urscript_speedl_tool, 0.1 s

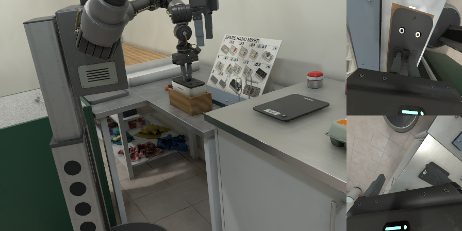R 75 169 1037, 0 100 0, 30 0 95, 110. L 15 422 1548, 0 100 0, -88 0 -47, 17. Base. Camera 568, -4 36 93, 99 12 0

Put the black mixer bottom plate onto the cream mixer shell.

speedl(in_tool([0.000, 0.000, 0.000, 0.00, 0.00, 0.00]), a=5) # right
rq_move(0) # right
speedl(in_tool([-0.003, -0.007, 0.001, 0.00, 0.00, 0.00]), a=5) # left
rq_move(255) # left
set_base([0.000, 0.000, 0.00])
